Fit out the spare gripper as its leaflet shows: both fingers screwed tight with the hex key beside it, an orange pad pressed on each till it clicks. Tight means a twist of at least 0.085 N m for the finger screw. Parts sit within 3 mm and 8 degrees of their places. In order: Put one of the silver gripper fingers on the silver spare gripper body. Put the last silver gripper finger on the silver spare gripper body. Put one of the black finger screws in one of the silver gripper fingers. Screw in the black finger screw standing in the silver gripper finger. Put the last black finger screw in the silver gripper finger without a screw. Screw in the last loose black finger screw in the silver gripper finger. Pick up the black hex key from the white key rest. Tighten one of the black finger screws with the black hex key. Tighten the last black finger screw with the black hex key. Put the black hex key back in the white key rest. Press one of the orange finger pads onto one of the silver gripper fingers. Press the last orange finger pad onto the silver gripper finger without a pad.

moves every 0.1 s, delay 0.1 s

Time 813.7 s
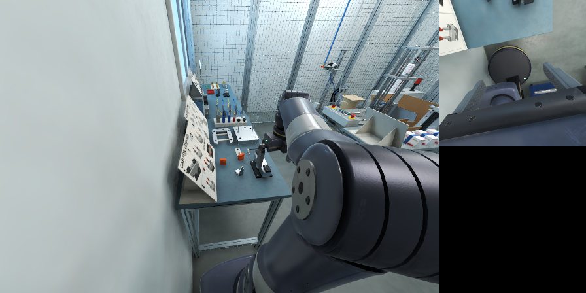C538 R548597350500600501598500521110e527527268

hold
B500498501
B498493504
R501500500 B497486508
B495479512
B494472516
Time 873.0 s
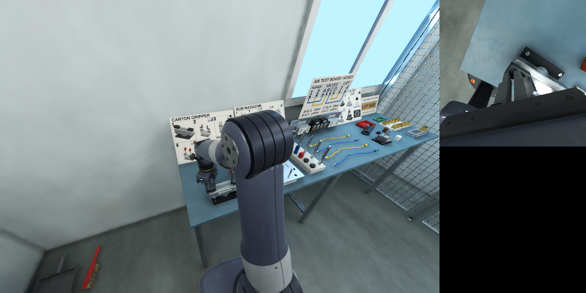C538 R483646360500600500556500583008e511535300

R500500501501560500500
R500500501501560500500
R500500501501560500500
R500500501501560500500
R500500501501560500500
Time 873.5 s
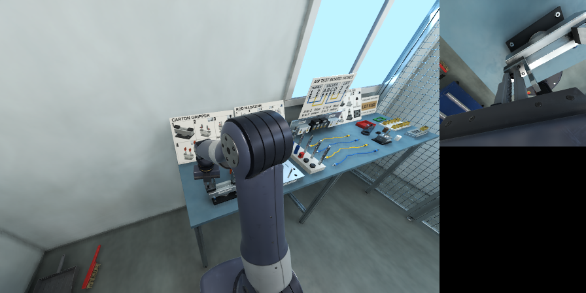C538 R483646360501600500599499486008e511535300

R501500501501560500500
R501500501501560500500
R501500501501561500500
R501500501501560500500
R501500501501559500500
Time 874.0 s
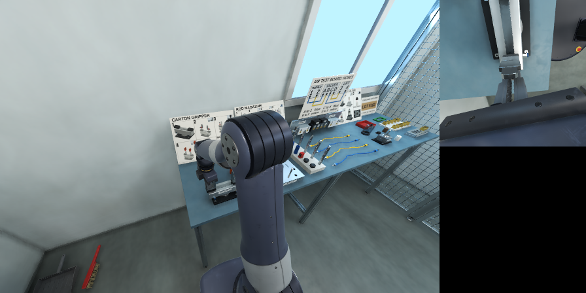C538 R483646360500600500530500405008e511535300

R501500501501560500500
R501500500501561500500
R501500500501561499500
R501500500500556499500
R501500500500535500500
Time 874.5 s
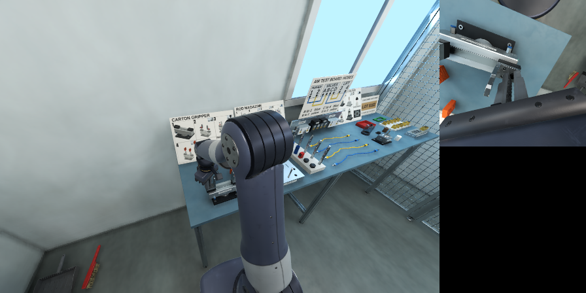C538 R483646360500600500424500435007e511535300

R501500500500513500515
R501500500500502500507
hold
hold
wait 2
R500499500500477500500
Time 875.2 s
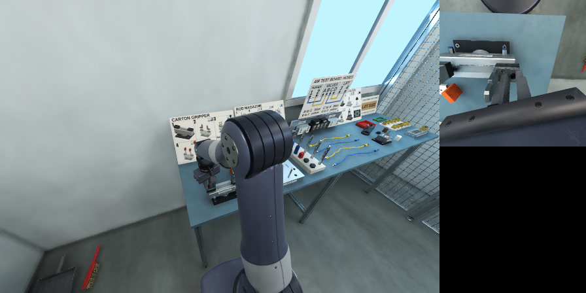C538 R483646360500600500421500438014e511535300

R501499500500455500500
R501500499500446501500
R501500499500445501500
R501499500500445500500
R500499500500446500500
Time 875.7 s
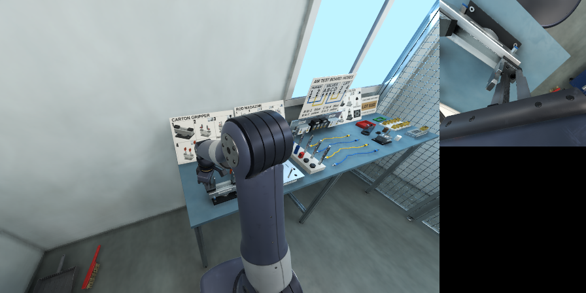C538 R483646360500600500494500400014e511535300

R500500500500446500500
R501500499500445500500
R501500499499445500500
R501499500499445501500
R501499500500445501500
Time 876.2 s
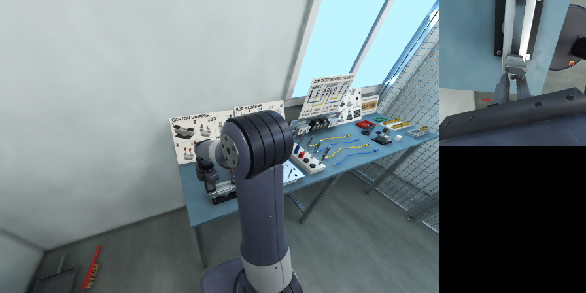C538 R482647360500600500581500442014e511535300

R501499500500445500500
R500500499500445500500
R500500500500446500500
R501499499500446500500
R501499500500445500500
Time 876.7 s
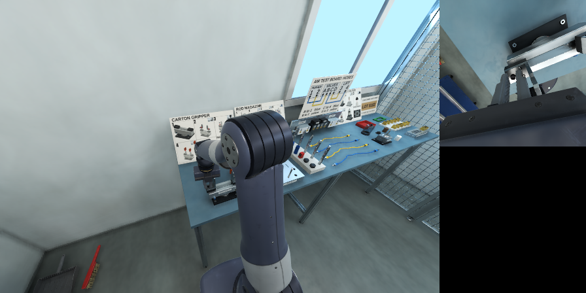C538 R483646360500600501592500539014e511535300

R501500500499445500500
R501500500499445500500
R501499499500445501500
R501499499500446501500
R501500499500446500500
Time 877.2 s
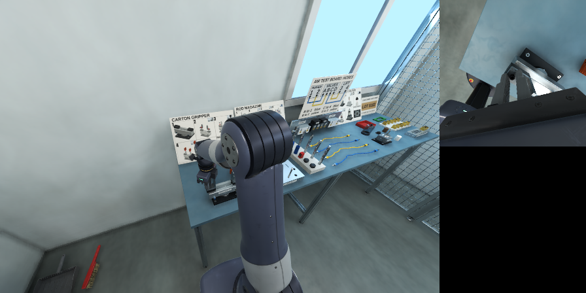C538 R483646360499600500514500599014e511535300

R500500500500450500497
R500499500500467500500
R501499500500488500496
hold
R501500500500500500497
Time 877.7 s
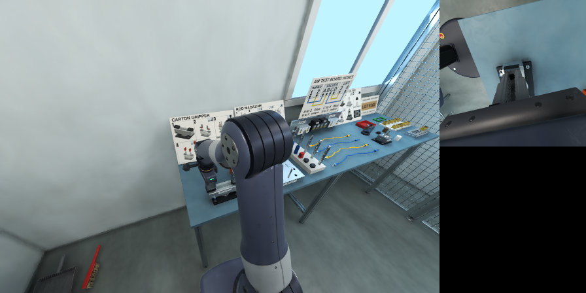C538 R483646360500600500456500590011e511535300

hold
hold
hold
R500500500501504500500
R500500500501523500500
R500499500500544500500
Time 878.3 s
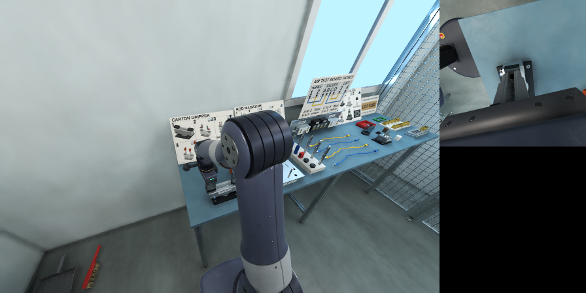C538 R483646360500600500462500592009e511535300

R500499500500554500500
R500499500501555500500
R500499500501554500500
R500499500501555500500
R500499501500555500500
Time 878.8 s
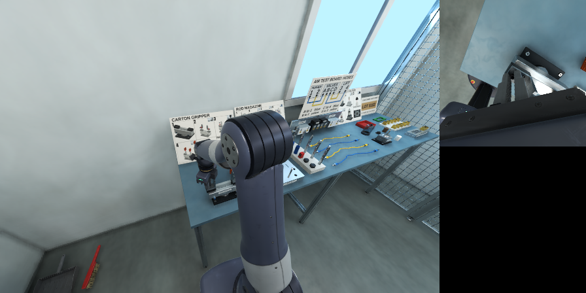C538 R483646360500600500556500583009e511535300

R501499500500555501500
R501499500501554501500
R501499500501555500496
R500499500500555500509
R500499500500555500500
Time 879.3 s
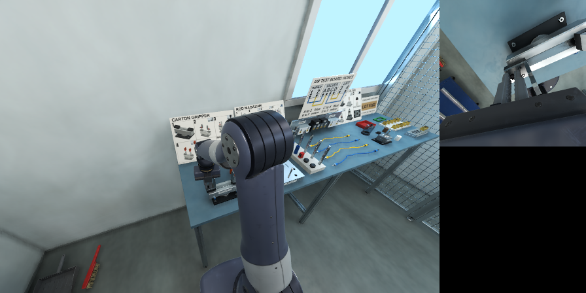C538 R483646360500600500600500496009e511535300

R500499500500555500500
R500499500501555500500
R500499500501555500500
R500499500500555500500
R500499500500554500500
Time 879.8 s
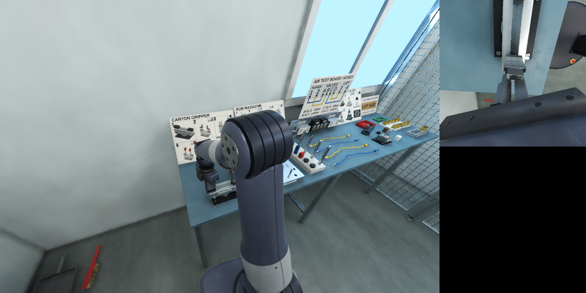C538 R483646360500600500548500413009e511535300

R500499500501555500500
R500500500501555500500
R500500500501555500500
R501500500500555500500
R501499500500551500500
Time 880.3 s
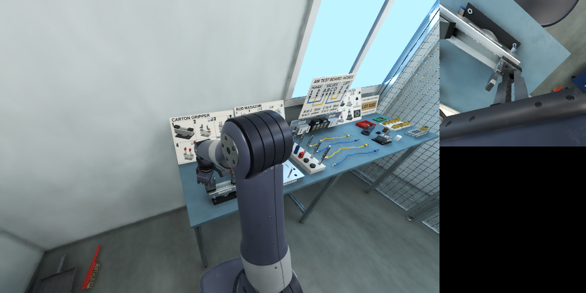C538 R482646360500600500450500413009e511535300

R501499500500531500500
R501500500500512500514
R501500500500502500506
hold
hold
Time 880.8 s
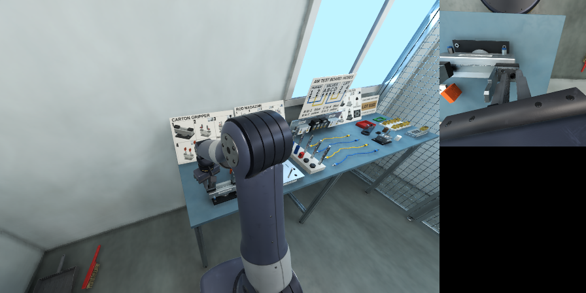C538 R483646360500600500421500438016e511535300

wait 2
R501491499
R501480499
R501464499
R502454500500499500500
R505453503500493500500
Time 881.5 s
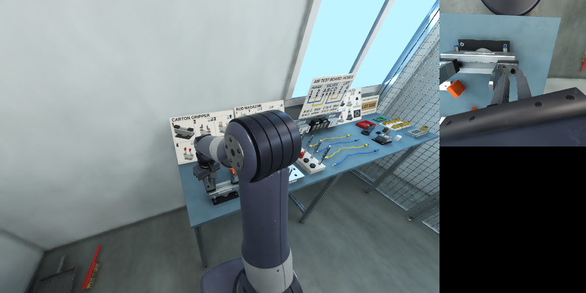C538 R483635360500600500422500438016e514532293

R511463508500483500506
R520482517500468500500
R528499524500455500500
R531508527500449500500
R532509527500448500500
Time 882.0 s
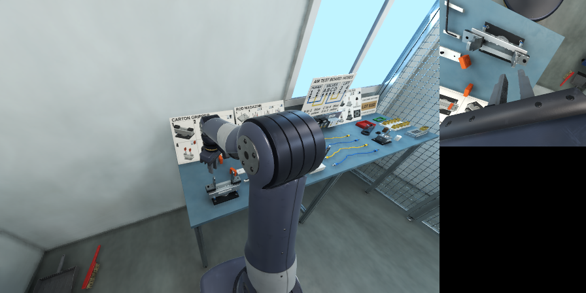C538 R492624368500600500465500406022e517532295

R532509527500447500500
R532509527500447500500
R531509527500448500500
R532509527500447500500
R532508526500447500500
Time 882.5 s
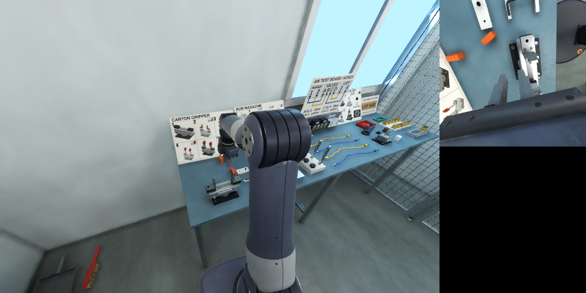C538 R509629383500600500558500419022e521537307

R531508526501447500500
R531508527501447500500
R531508527500447500500
R532509527500447500500
R530509525500449500500
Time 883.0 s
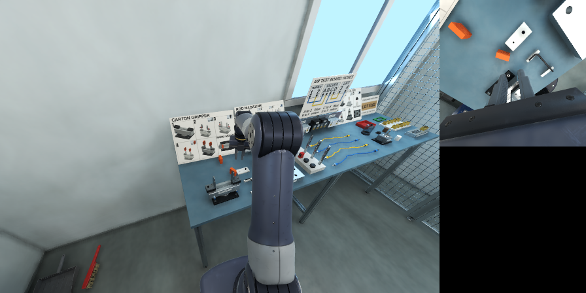C538 R528635399500600500599500514022e527545320

R527511522501455500500
R521516518501464500500
R513523510500478500500
R505528503500491500500
R501531500
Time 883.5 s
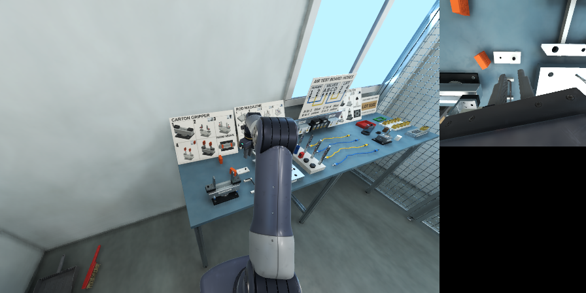C538 R537644407500600500578501563022e532553329

R500530500
R500527499
R500522499
R500516499
R500509499
